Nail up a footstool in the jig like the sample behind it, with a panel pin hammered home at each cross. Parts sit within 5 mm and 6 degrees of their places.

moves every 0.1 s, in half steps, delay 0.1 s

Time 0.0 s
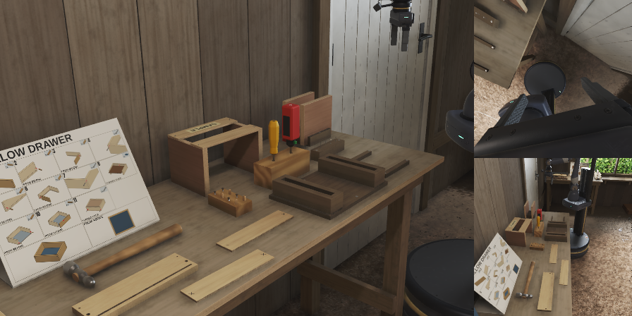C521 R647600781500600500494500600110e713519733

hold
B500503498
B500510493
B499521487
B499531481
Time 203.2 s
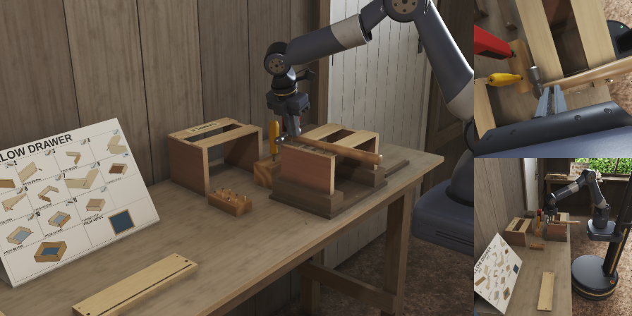C521 R537629630519595523573503431008e598535592

R504490500492500507500
R504496500482500514500
R504498502479500517500
R502498501479500517500
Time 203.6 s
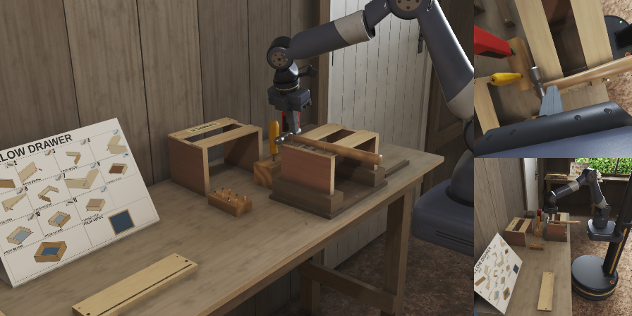C521 R537627630514598517572502431000e601534593

R503498499479498517500
R504498502481498517500
R504498502488500512500
hold
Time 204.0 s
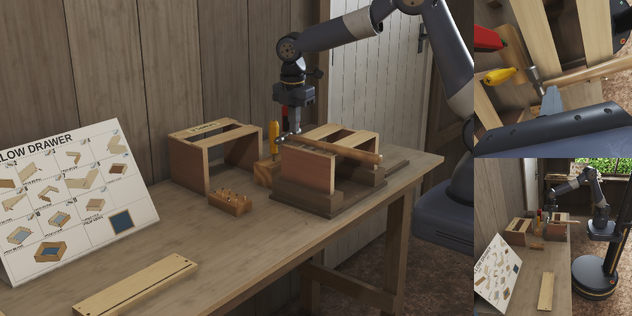C521 R537627630501600502573500432000e606532596

hold
hold
hold
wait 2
R494502490
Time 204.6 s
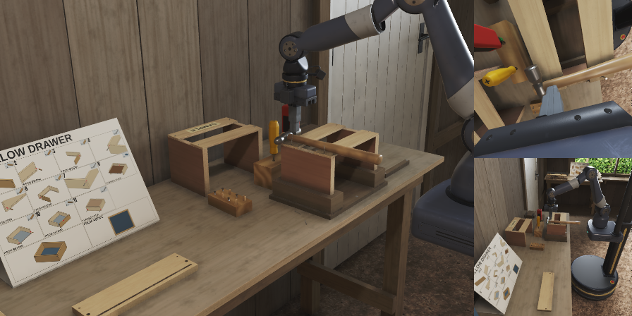C521 R537627630499600500573500431000e606532596

R484506482
R489508486
R498506495
hold
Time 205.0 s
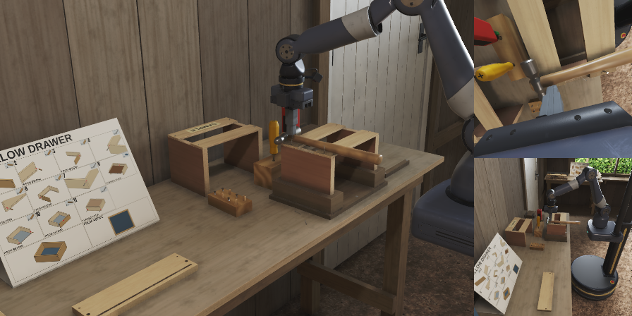C521 R534628627500600500573500431000e604532595

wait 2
R502500501
R501502503
R501504503
hold
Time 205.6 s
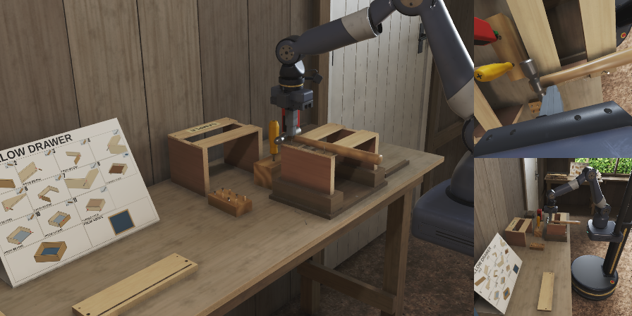C521 R534629627500600500573500431000e604533596

R503502499
hold
hold
hold
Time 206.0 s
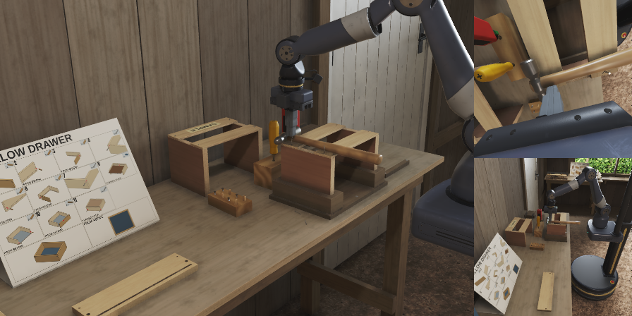C521 R534629628499600500573500431000e604533596

R501502498
R502502496
R500504496
hold
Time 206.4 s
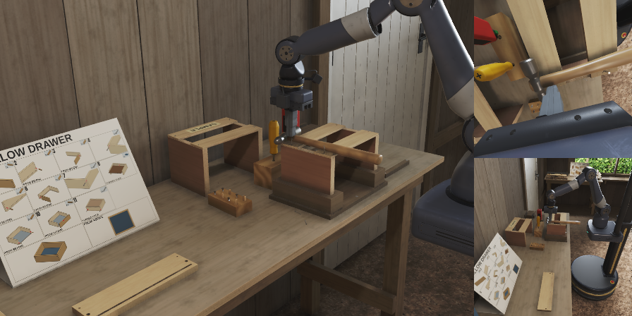C521 R534629627499600500573500431000e604533595

R501504498
hold
hold
R503504499
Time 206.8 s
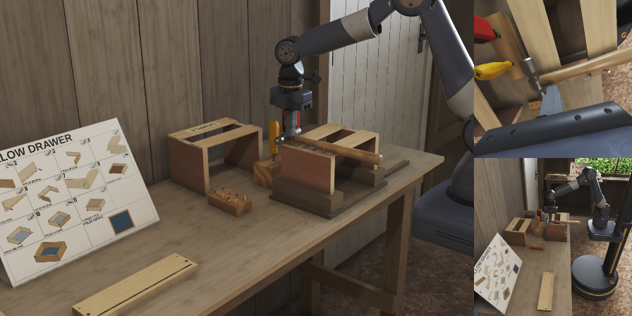C521 R534629627499600500573501431000e604533595

hold
hold
R503506499
R503508499
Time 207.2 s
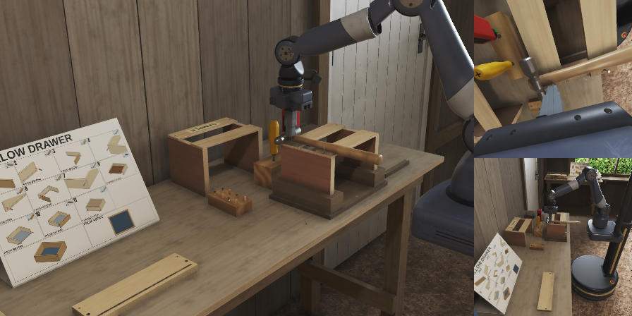C521 R534629627499600500573501431000e604533595

hold
R504510500
hold
hold
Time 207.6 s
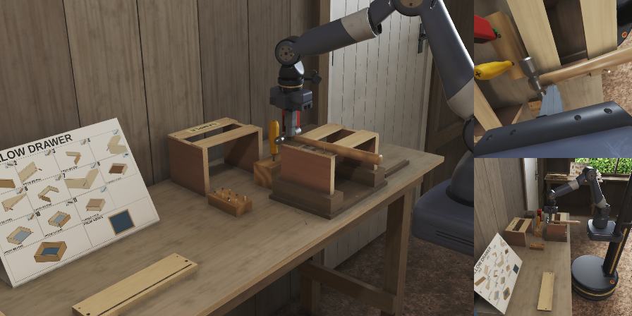C521 R534629627499600500573501431000e604533595

hold
R503514499
R504516500
R504516500
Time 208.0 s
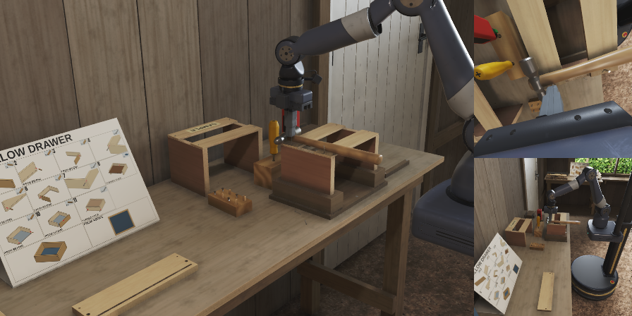C521 R534629627499600500573501431000e604533595

hold
hold
R505546498
R508570497
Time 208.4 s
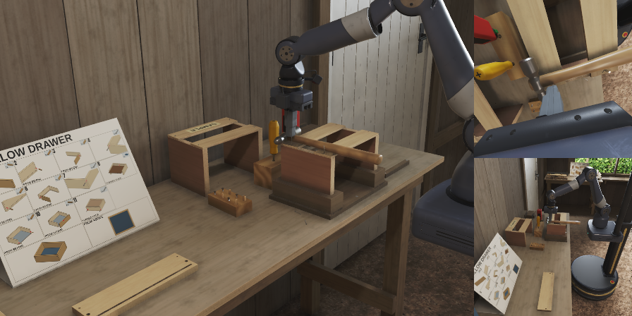C521 R534629627499600501573502431000e604533595

R512572494
R496502503500500500510
R496502503498500499505
hold
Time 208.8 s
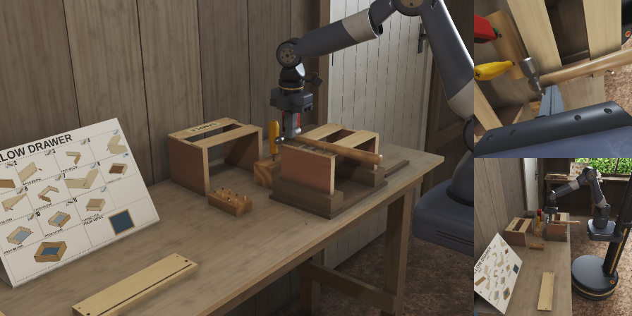C521 R533630627497600502573503432005e604533595

R504504500500500500500
hold
hold
hold
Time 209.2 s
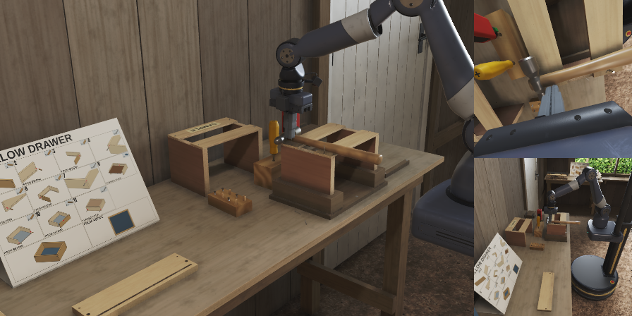C521 R533630627497600502573503432001e604533595

R501500503
R501494503
R501488503
R503480504500500500516
R508480506
